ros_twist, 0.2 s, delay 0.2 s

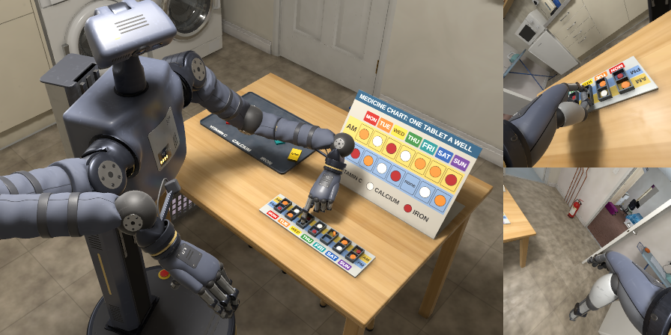R 383 -380 390, 0 0 -100, 100 0 0, 96, tips 15 -12 123, 21 106 124, 4 106 125, -13 107 122, -28 104 102. L 470 243 18, -1 -6 -100, 20 98 -6, 0, tips 32 -78 95, 27 -110 121, 5 -40 64, -10 -38 59, -22 -37 54. Base. Camera 661 -912 1236, -24 70 -67, 95 33 0

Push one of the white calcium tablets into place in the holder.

right_twist: {linear: {x: 0.000, y: 0.000, z: 0.000}, angular: {x: 0.00, y: 0.00, z: 0.00}}
right_gripper: {position: 0.096}
right_thumb: {thumb_x: 0.000, thumb_y: 0.000, thumb_z: 0.000}
right_index: {index_x: 0.000, index_y: 0.000, index_z: 0.000}
right_middle: {middle_x: 0.000, middle_y: 0.000, middle_z: 0.000}
right_ring: {ring_x: 0.000, ring_y: 0.000, ring_z: 0.000}
right_little: {little_x: 0.000, little_y: 0.000, little_z: 0.000}
left_twist: {linear: {x: -0.001, y: -0.001, z: 0.035}, angular: {x: 0.00, y: 0.00, z: 0.00}}
left_gripper: {position: 0.000}
left_thumb: {thumb_x: 0.000, thumb_y: 0.000, thumb_z: 0.000}
left_index: {index_x: 0.005, index_y: 0.001, index_z: 0.003}
left_middle: {middle_x: 0.000, middle_y: 0.000, middle_z: 0.000}
left_ring: {ring_x: 0.000, ring_y: 0.000, ring_z: 0.000}
left_little: {little_x: 0.000, little_y: 0.000, little_z: 0.000}
cmd_vel: {linear: {x: 0.000, y: 0.000}, angular: {z: 0.00}}
